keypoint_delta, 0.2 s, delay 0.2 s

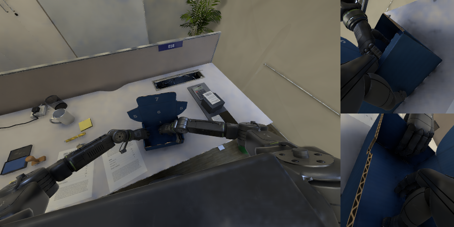R -25 704 303, 2 100 9, -98 0 22, 46, tips 12 11 105, 17 69 105, 3 70 105, -11 71 102, -23 73 92. L -163 696 276, 5 96 26, -97 11 -21, 4, tips 13 -32 103, 17 -48 104, 4 -49 104, -11 -51 101, -23 -52 91. Base. Camera 1459, 0 83 55, 100 0 0

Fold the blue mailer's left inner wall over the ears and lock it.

R502505499504501500496501502t501499499i500500500m500499500r500500500l500500500 L511501493486493516477497514t503475487i499515493m500507496r500500500l500501500 B500500500
